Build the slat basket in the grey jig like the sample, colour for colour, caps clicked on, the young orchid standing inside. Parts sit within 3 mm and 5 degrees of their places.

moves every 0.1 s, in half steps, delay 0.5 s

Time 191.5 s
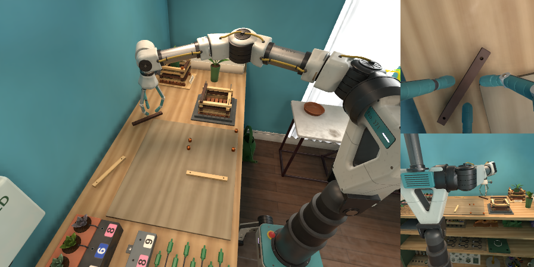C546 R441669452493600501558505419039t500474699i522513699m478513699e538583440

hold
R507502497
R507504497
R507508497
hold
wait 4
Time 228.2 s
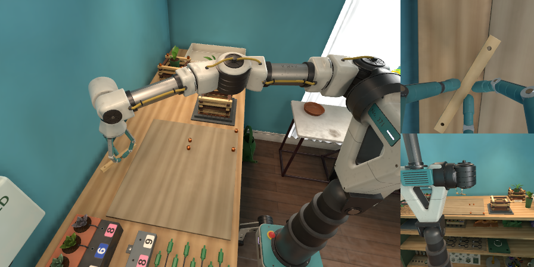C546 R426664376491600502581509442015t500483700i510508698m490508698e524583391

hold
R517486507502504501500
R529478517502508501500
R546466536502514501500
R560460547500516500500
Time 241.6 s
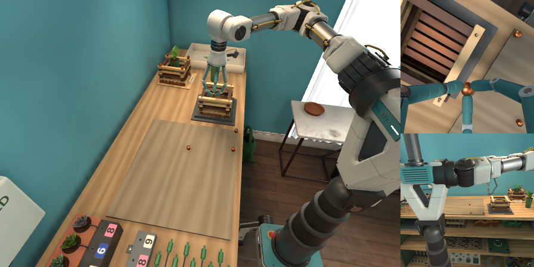C546 R518640452499600500482499402011t500488699i510506699m490506699e603569483

R548510566
R534516549
R522518529
R513516513
R505510503
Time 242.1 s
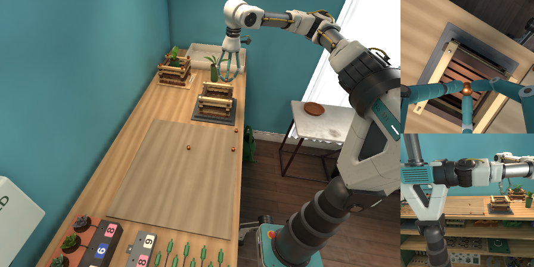C546 R532637474499600499482499402011t500488699i510506699m490506699e623579485

hold
hold
hold
R507508497
R511518498
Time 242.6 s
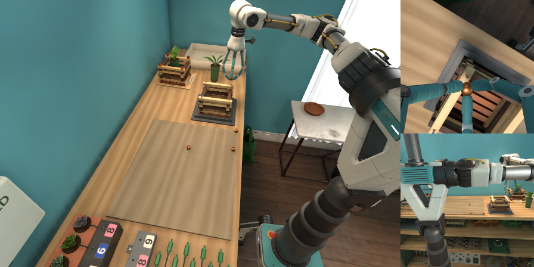C546 R540641484500600500482500402011t500488699i510506699m490506699e631583484

R513524499
R508520498
R504516498
R501512498
R501510498
R501508498
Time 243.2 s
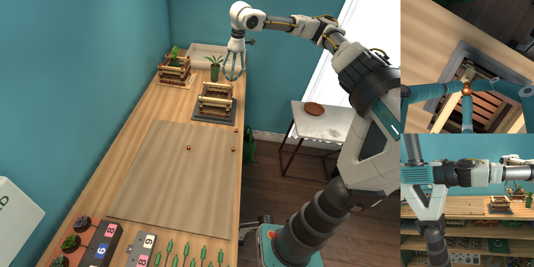C546 R540642484500600500482500402011t500488699i510506699m490506699e632583484

R502508497
R502506497
hold
hold
hold
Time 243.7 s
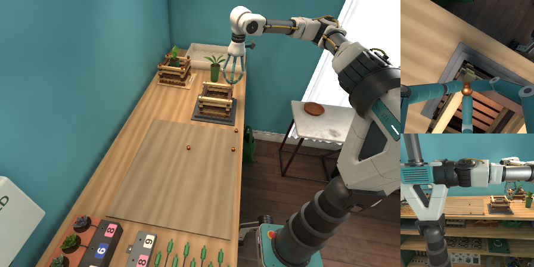C546 R541646485500600500482500402011t500488699i510506699m490506699e633584484

R502500497t500505498i492496497m507495497
Rt500502499i497499499m502498499
Rt500499500i501500500m499500500
Rt500499500i501501500m499501500
R501488498t500498500i502501500m499501500e498506499
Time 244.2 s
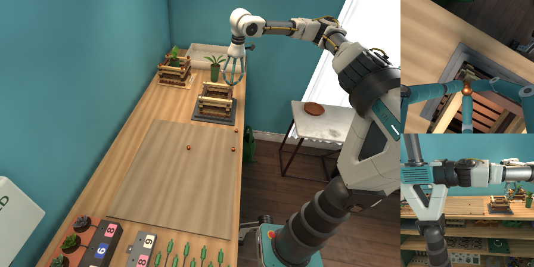C546 R541648485500600500482500402011t500487699i510506699m490506699e633584484

R503480499t500498500i502501500m498501500e497510498
R503472499t500497500i503501500m497502500e497504501
R504472498t500497500i503502500m497502500e500500500
R502480497
Ri502501500m499501500
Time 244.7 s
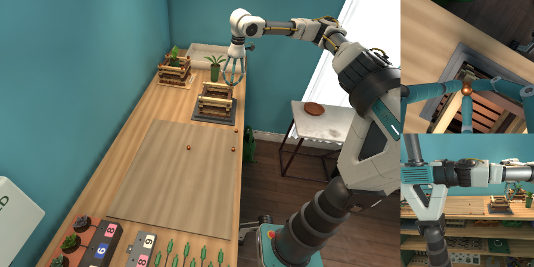C546 R541649485500600500482500402015t500486699i512507699m488507699e633584484

hold
Rm499500500
Rm499500500
hold
Rt500504500i496498500m504498500
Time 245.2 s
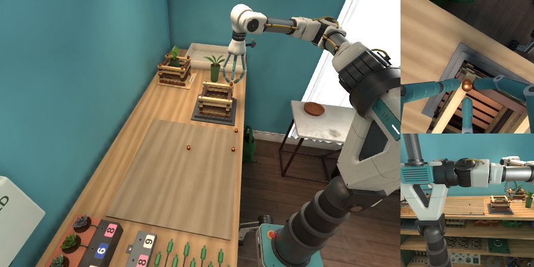C546 R541644485500600500482500402023t500482699i515509699m485509699e633584484

hold
Rt500504500i496498500m504498500
Rt500504500i496498500m504498500
Ri496498500m504498500
Rt500504500i496498500m504498500
Rt500504500i496498500m504498500
Ri496498500m504498500
Rt500504500i496498500m504498500
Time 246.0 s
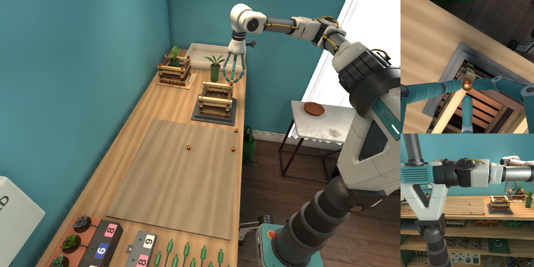C546 R541644485500600500482500402016t500486699i513507699m487507699e632584484

Rt500504500i496498500m504498500
Rt500504500i496498500m504498500
Rt500501500i498498499m502498499
R502500497t500505498i493496497m507496497
R502508497
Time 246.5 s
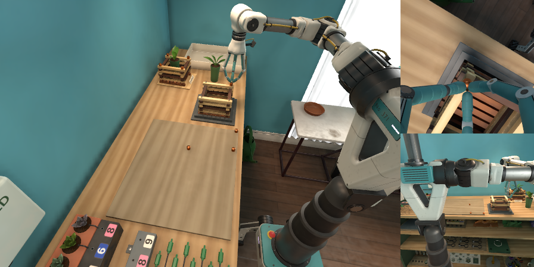C546 R541644485500600500482500402003t500492699i507504699m494504699e632584484

R502518497i493496497m507496497
R501524498
R501524498
R503530499
R503534499t500508498i489495497m510495497
Ri489495497m510495497
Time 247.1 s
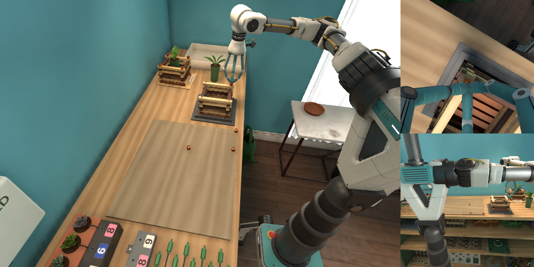C546 R541645485500600500482500402000t500495699i505503700m495503700e633584484

R502526501
R502516501
R502508501
R503500499
R503498499
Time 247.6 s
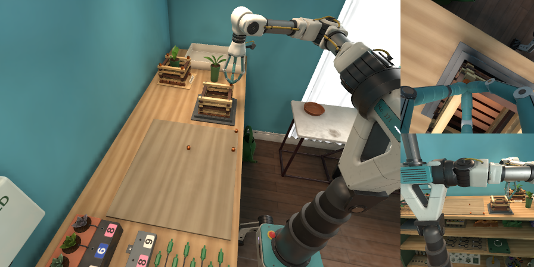C546 R541646484499600501482501402000t500494699i505502699m496502699e633584484

hold
hold
hold
R502498497t500504498i492494497m508495497
R502496497t500497499i500499498m500499498
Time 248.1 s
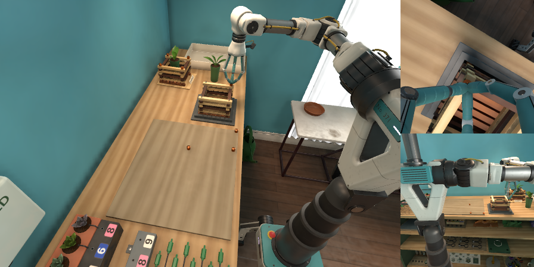C546 R541646485499600500482500402000t500495699i505503700m495503699e633584484

Rt500489500i508504500m491504500
Rt500487500i511507500m488506500
R501502496m490506501
R501508496i505503500
R502512497
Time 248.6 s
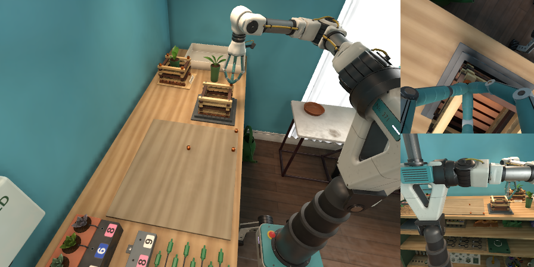C546 R541646485500600500482500402000t500495699i505503700m495503700e633584484

R501512498
R503508499
hold
hold
R502498497
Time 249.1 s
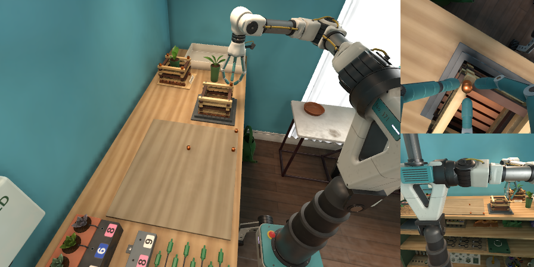C546 R541647485500600500482500402025t500481699i516510700m484509700e633584484

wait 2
Rt500504500i496497500m505498500
R502500497
Rt500504500i496497500m504497500
Rt500504500i496498500m503498500
Rt500501500i498499499m502499499
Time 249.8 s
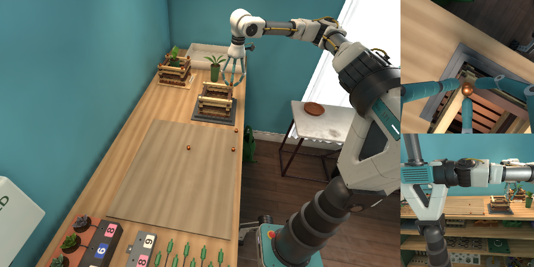C546 R541649485500600500482500402025t500481699i516510700m484509700e633584484

Rm502499499
R501494498t500499500
R501492498
R501488498
R502488497
R502490497
hold
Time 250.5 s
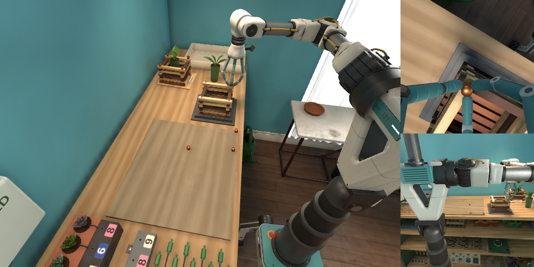C546 R541649485500600500482500402014t500486699i511506699m488507699e633584484

hold
Rt500501500i499500500
Rm501499500
hold
hold
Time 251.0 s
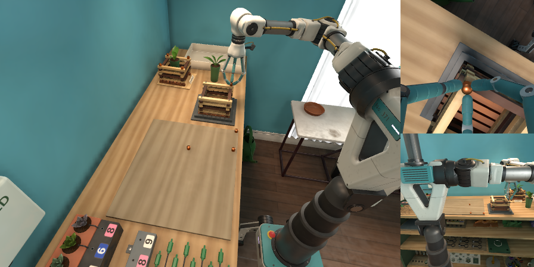C546 R541648485500600500482500402014t500486699i511506699m489507699e633584484

R501494498
Rt500498500i501501500m499500500
Rt500495500i505503501m495503500
R502492497t500493500i508504501m493504500
R502482497m494504500
R500470493t500497500
R492456480
R481448461
R464452432
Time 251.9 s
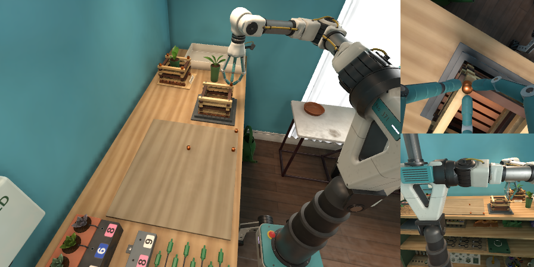C546 R541647485500600500482500402020t500483699i514508699m486508699e633584484

R449464408
R438480391
R435494384
R434504383e415456494
R434510383e413456490
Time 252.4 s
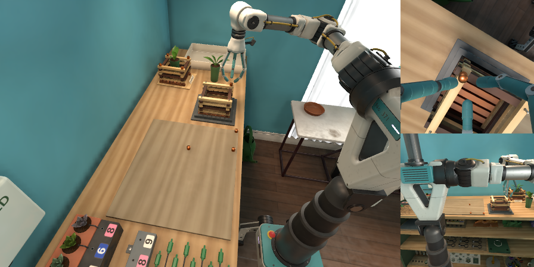C546 R539640481500600500482500402030t500479699i519510700m482511699e631583484

R435516384e409456485
R435522384e404460479
R437526386e404464474
R437530386e403466469
R438532388
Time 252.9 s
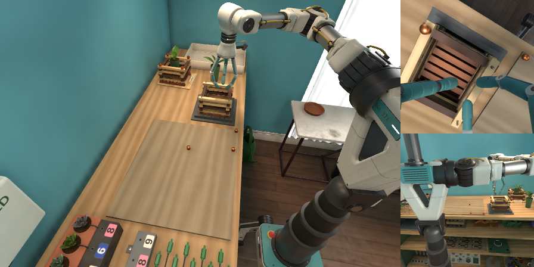C546 R527638462500600501482501402030t500479699i519510700m482511699e615575484

R438536388
R438542391
R438546391
R442552393e403504444
R444558397e406506439
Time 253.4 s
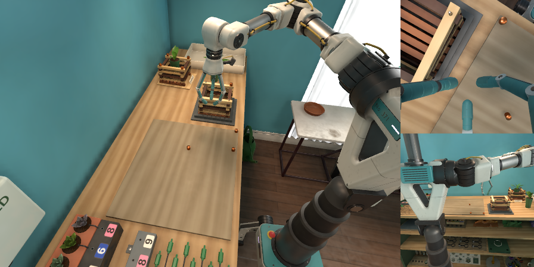C546 R511643436500600501482501402030t500479699i519510700m482511699e594565480

R451560412
R461560428
R473552451
R483546467
R492534480
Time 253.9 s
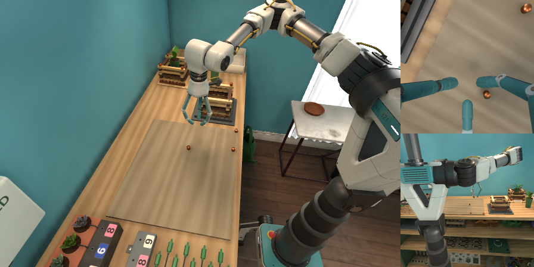C546 R497653413500600500482500402030t500479699i519510700m482511699e571562469

R498524489
hold
hold
hold
hold
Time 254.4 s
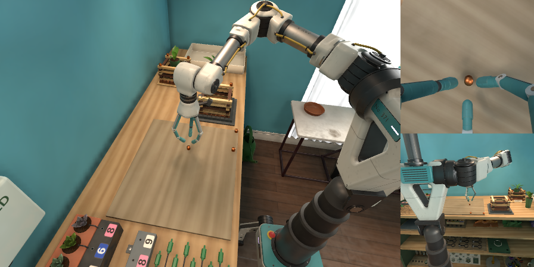C546 R490665401500600500482500402030t500479699i519510700m482511699e557566459

hold
R501498498
R503498499
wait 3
R501510498
R501522498
R503532499
R504534498
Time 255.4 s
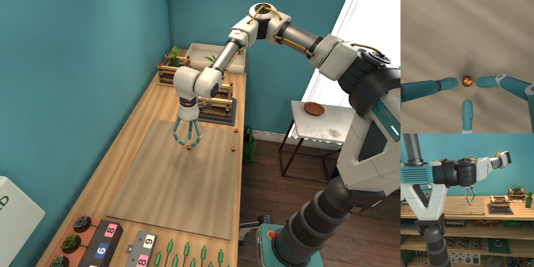C546 R490668400500600500482500402030t500479699i519510700m482511699e556567458

R504528498
R502520497
hold
hold
hold
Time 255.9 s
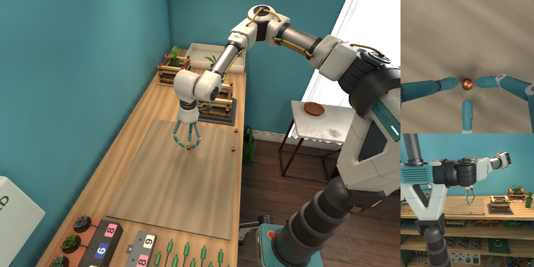C546 R490672401500600500482500402030t500479699i519510700m482511699e555569458

hold
R501500498t500505500i495497500m504497500e500496500
Rt500510500
R501500498t500505500i495497500m504497500
Rt500505500i495497500m504498500
R503488499m504498500
R503476499t500503499i496498498m503498499
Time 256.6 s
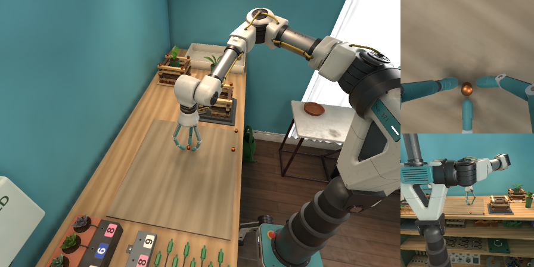C546 R490675400500600500482500402030t500479699i519510700m482511699e554571458

R504452505t500507498i491495496m508495497
R506432513t500508497i489494495m510494496
R510410538i491495496m510495496
R516400566e557460541
R520402593
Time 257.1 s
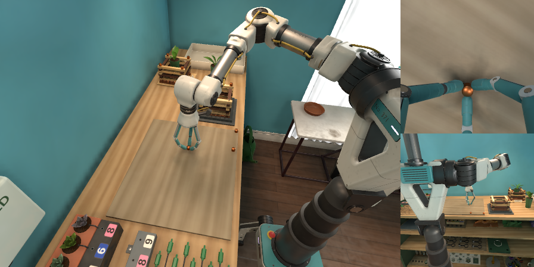C546 R490676401500600500482500402014t500487700i512506700m487507700e554571458

R522410607t500506498
R526424616
R526434623
R527444629e579500543
R528450630e575502538
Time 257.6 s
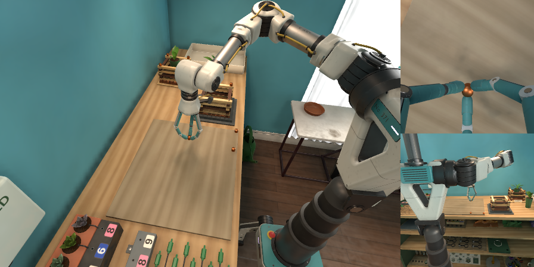C546 R491662406499600500482500402011t500489699i510506699m489507699e560565462

R527454632e571504533
R527460632
R528466634
R527472636
R528478637
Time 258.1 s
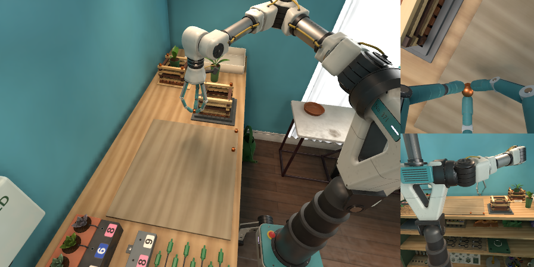C546 R496646431499600499482499402011t500489699i511506699m489507699e578563473

R530484635e543512515
R527492622
R524500605
R518510582
R513518559
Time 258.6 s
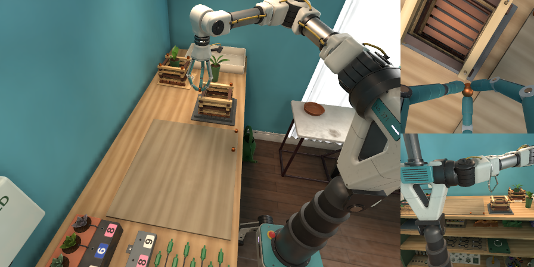C546 R502638460500600499482499402011t500489699i511506699m489507699e592565479

R510518536
R506516516
R504508505
hold
hold
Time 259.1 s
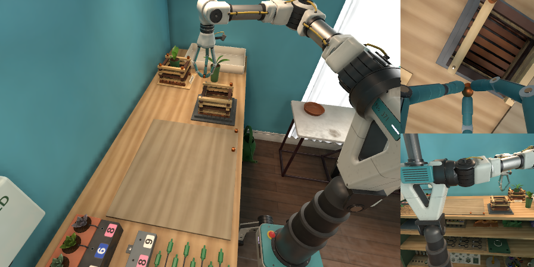C546 R507638485500600499482499402011t500489699i511506699m489507699e600567482

hold
R507508500
R512518503
R512524503
R509520501
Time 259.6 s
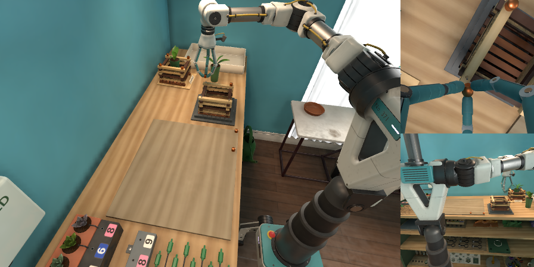C546 R508641490500600500482500402011t500489699i511506699m489507699e600569482

R504516498i491496497
R502512497
R502508497
R502506497
R502506497
R502506497
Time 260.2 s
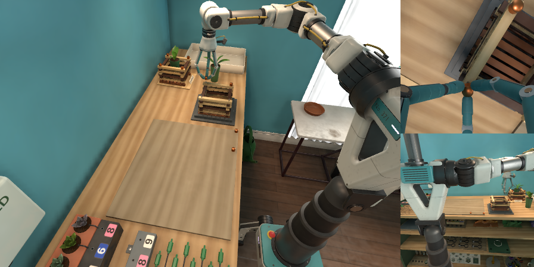C546 R509645491500600500482500402011t500489699i511506699m489507699e602570482

R501504498
hold
hold
hold
R502498497t500505498i493496498m507496497
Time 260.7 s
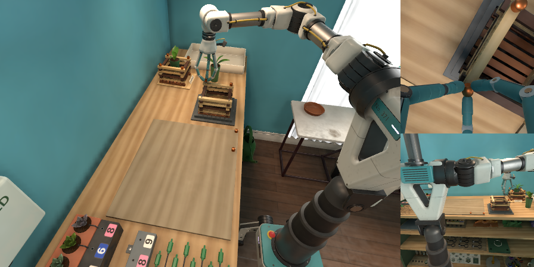C546 R509647491500600500482500402011t500489699i510506699m489507699e602571482

R502500497t500502499i498499499m502499499
Rt500499500i501500500m499500500
R502498497t500498500i501501500m499501500
R502488497t500498500i501501500m498501500
R503478495t500498500i502501500m498501500
R502470497t500497500i503502500m497501500
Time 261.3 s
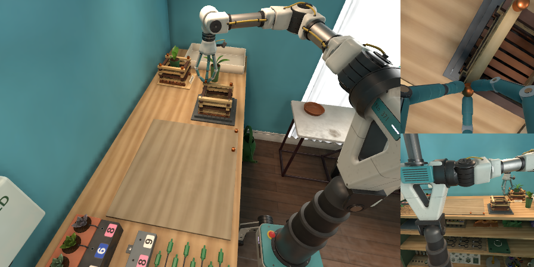C546 R509648491500600500482500402012t500489699i511506699m489507699e602571482

R502470497t500496500m498501500
R502478497i502501500
Rt500497501
hold
Ri501500500
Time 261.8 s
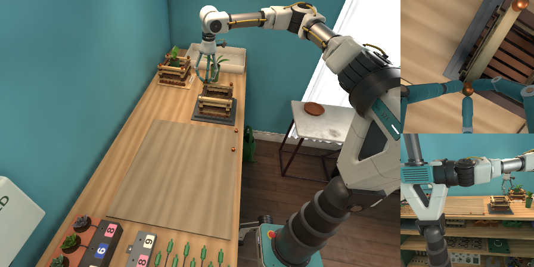C546 R509648491500600500482500402017t500486699i513508699m486508699e602571482

hold
hold
Rt500505500i496498500m503498500
hold
Rt500505500i496498500m503498500
Rt500505500i496498500m503498500
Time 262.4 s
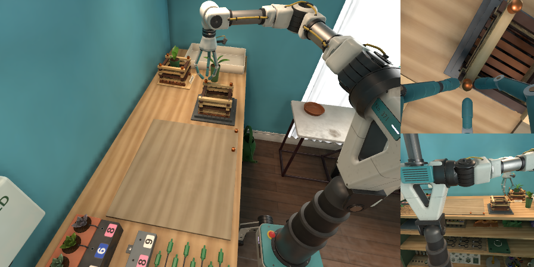C546 R509644491500600500482500402025t500481700i516509699m484509699e602570482

Rt500505500i496498500m503498500
Rt500505500i496498500m503498500
Rt500505500i496498500m503498500
Rt500505500i496498500m503498500
Rt500505500i496498500m503498500
Ri496497500m503498501
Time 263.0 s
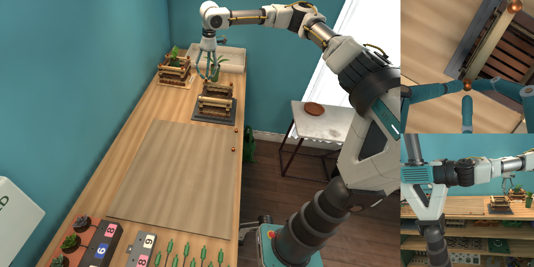C546 R509644491500600500482500402014t500488700i512507699m488507699e602570482

R502502497i496497500m504498501
R502510497m505498500
R502518497t500505498i495496498m505497498
R501522498t500506498i493495497m506497497
R501524498t500508498m506496497
R501532498t500511496i489493495m510494495
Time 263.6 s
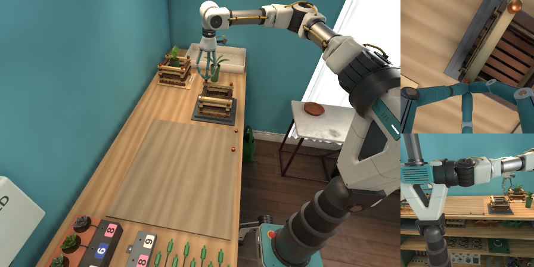C546 R509644491500600500482500402000t500495700i506504700m493504700e602570482

R501536498
Rm510494496
R501528498
R501516498
R501508498
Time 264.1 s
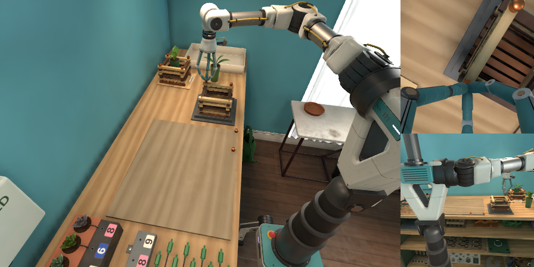C546 R509646490499600500482500402000t500495700i505504700m494504700e601571482

R501502498e498494499
R502498497
hold
hold
hold
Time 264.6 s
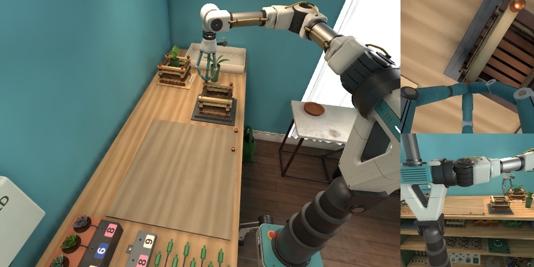C546 R509646490499600501482501402000t500495699i505504700m494504699e601571482

R502498497t500509497
R502496497t500503498i494495497m505496497
Rt500493499i504501499m496502499
Rt500486500i511505500m490505500
R502502497t500487500m490506500
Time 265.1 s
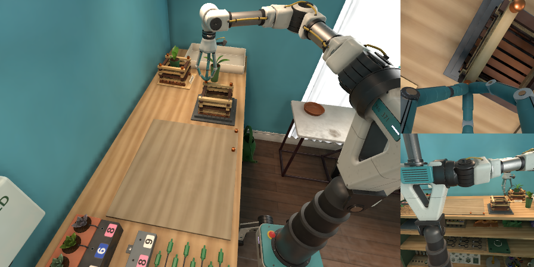C546 R509646491500600500482500402000t500496700i505504700m494504700e601570482

R502508497t500492501m493504501
R502512497
R502512497
R502508497
hold
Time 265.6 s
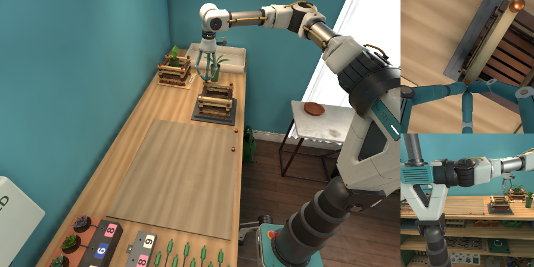C546 R509646491500600500482500402008t500489699i509505699m491506699e602570482

hold
hold
R501498498t500504500i497498500m503498500
R501500498t500506500i495497500m505497500
Rt500506500i495497500
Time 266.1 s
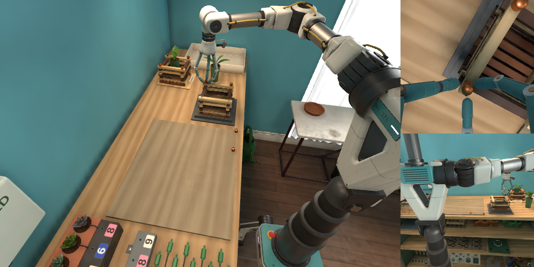C546 R509648490500600500482500402025t500481700i516509700m484510700e602571482

Rt500502499i497499499m502499499
Rt500502499i498499499m502499499
hold
R502494497
R502490497t500501500
R502488497i498499499
